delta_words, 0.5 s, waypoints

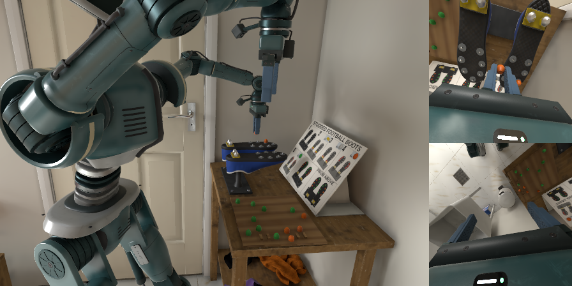R 128 95 656, 0 100 0, 28 0 96, 110. L 193 347 1218, 1 100 -1, -11 1 99, 17. Base. Camera 583, 1 32 95, 100 -2 0

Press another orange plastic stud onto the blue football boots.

R right 0 L right 24 down 30 away 88 tipaway 0 close 17 B500500500
